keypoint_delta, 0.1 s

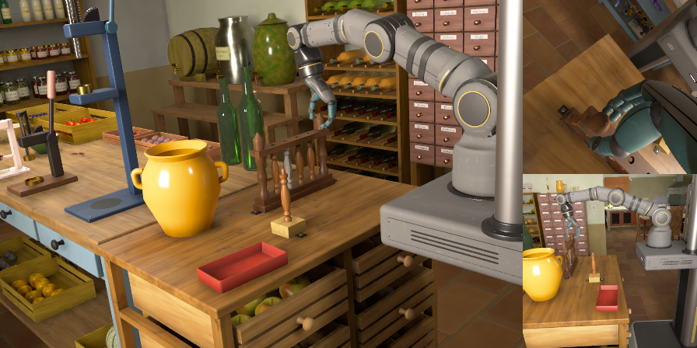R 119 326 1480, -27 92 28, 64 39 -66, 33, tips 12 16 104, 18 61 105, 3 62 105. Base. Camera 506, -3 30 95, 100 10 0

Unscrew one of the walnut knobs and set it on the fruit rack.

R500501500504500498498497503t500500500i500501500m500500501 B500500500
